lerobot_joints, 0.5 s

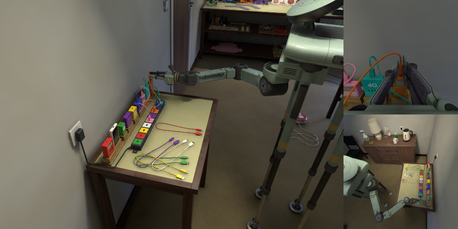R joints 57 75 -90 112 -5 -44 -101, 924 45 145, 98 19 -3, 19 -98 1, 10. Torso joints 603. Base. Camera 200 1275 872, 35 -73 -58, -90 -43 0
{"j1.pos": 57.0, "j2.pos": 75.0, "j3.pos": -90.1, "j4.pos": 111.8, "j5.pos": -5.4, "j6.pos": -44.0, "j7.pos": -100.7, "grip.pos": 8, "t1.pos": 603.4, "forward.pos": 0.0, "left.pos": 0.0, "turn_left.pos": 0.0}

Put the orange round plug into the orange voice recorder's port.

{"j1.pos": 56.9, "j2.pos": 74.2, "j3.pos": -90.8, "j4.pos": 111.3, "j5.pos": -6.0, "j6.pos": -43.7, "j7.pos": -100.6, "grip.pos": 0, "t1.pos": 602.9, "forward.pos": -0.1, "left.pos": 0.1, "turn_left.pos": 0.0}
